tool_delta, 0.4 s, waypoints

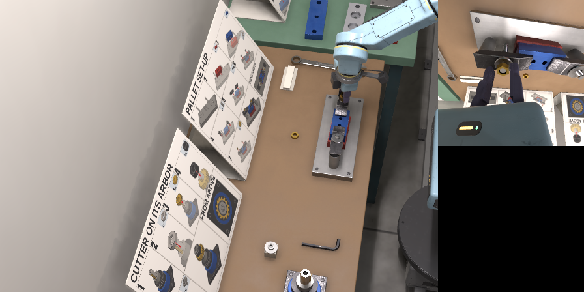R 242 1502 1238, 0 100 0, 12 0 -99, 29. Base. Camera 1617, -6 81 59, 100 7 0

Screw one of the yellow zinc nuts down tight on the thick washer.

R510497500501500409500 B500500500
